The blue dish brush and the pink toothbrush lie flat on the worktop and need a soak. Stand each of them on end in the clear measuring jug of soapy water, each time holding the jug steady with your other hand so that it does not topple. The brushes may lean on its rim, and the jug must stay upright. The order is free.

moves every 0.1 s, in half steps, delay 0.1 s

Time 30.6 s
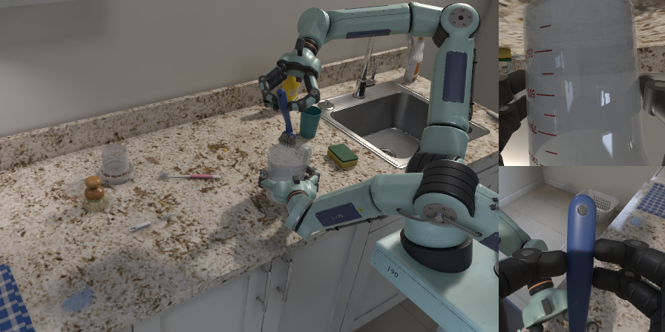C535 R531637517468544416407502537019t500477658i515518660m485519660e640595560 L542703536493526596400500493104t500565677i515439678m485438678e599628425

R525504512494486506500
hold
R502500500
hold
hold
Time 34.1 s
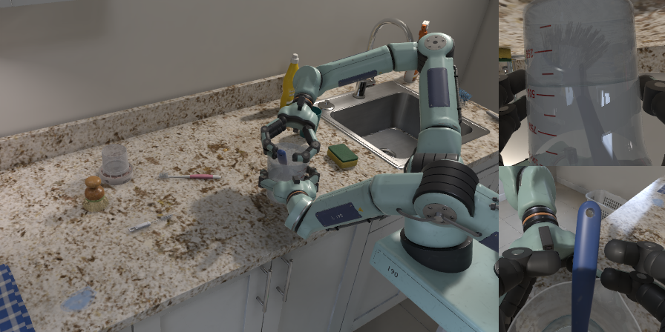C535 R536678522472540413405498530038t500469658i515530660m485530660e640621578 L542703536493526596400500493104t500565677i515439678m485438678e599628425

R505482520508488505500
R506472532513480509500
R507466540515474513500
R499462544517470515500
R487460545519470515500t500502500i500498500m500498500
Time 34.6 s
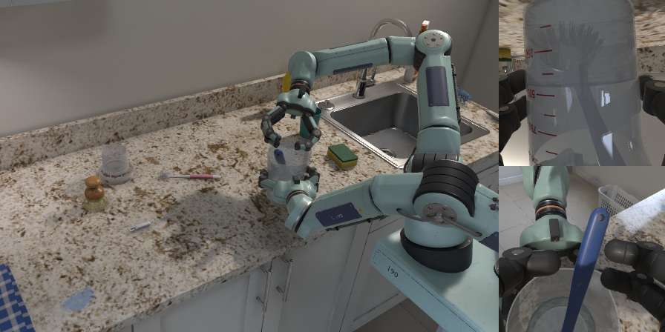C535 R538672530482547414402488514038t500469658i515530660m485530660e637619577 L542703536493526596400500493104t500565677i515439678m485438678e599628425

R471462542521468515500t500505500i500495500m500495500
R458466537521468515500t500503499i500498499m500498499
R448474530519468515500t500500501i500499500m500499500
R441480522519468515500t500502500i500498500m500498500
R437490518521468515500t500502499i500497499m500497499
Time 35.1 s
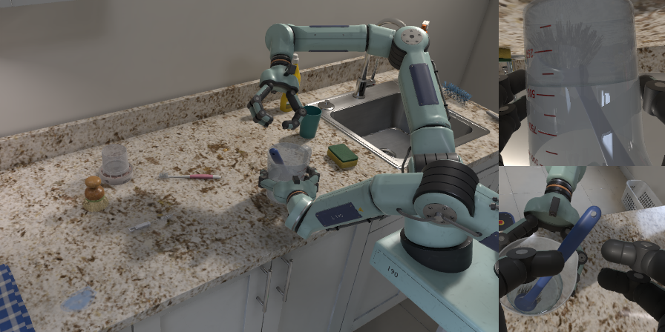C535 R529664540498560420405474483032t500472658i515527660m485527660e620617577 L542703536493526596400500493104t500565677i515439678m485438678e599628425

R437498514521468515500t500501500i500499500m500499500
R439510514521470515500i500499500m500499500
R441520514519470515500t500503499i500497499m500497499
R443528514519468517500t500499500i500500501m500500501
R447534512521468517500t500500501
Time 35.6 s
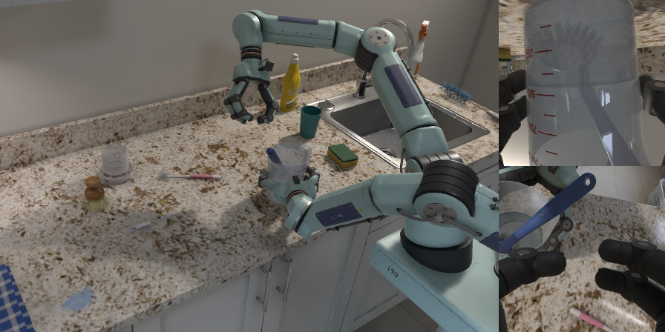C535 R513666545510573433418468453026t500475658i515524659m485524659e595619573 L542703536493526596400500492104t500565677i515439678m485438678e599628425

R451540509521470517500t500499501i500501501m500501501
R455544509521470517500
R459546511521470517500
R461548509521470515500
R464550508521470515500
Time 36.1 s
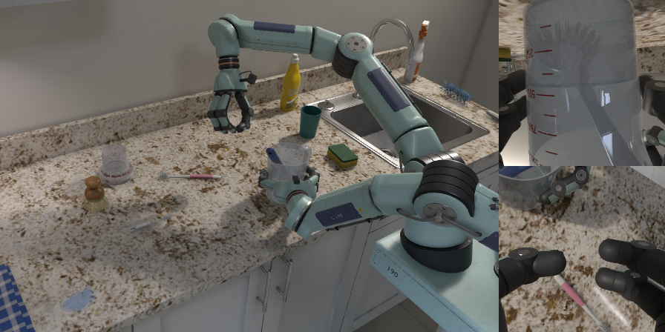C535 R501678548515586451440468427028t500474659i515524660m485524660e580622568 L542703536493526596400500493104t500565677i515439678m485438678e599628425

R464552506521470517500
R466552506521470517500
R468552508521470517500
R470554506519468517500
R474556506519470517500
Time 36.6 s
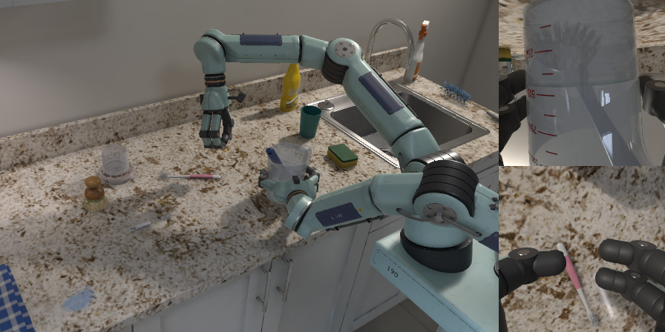C535 R492692551513595471467477408028t500474659i515524660m485524660e572625565 L542703536493526596400500493104t500565677i515439678m485438678e599628425

R476558504519470517500
R480558503521470517500
R488558501519470515500
R494554500517472515500
R498544498515478513500
